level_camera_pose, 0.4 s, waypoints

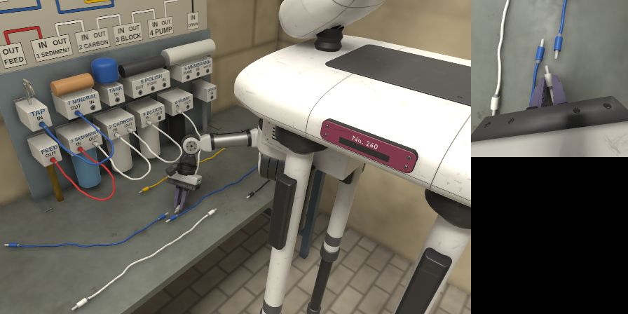R -174 840 950, -18 90 -40, -93 -3 36, 13. Base. Camera 855, 2 55 83, 100 -3 0
R457710488482590460407497536013 B500500500

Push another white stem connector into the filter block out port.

R460697483477590463412497547000
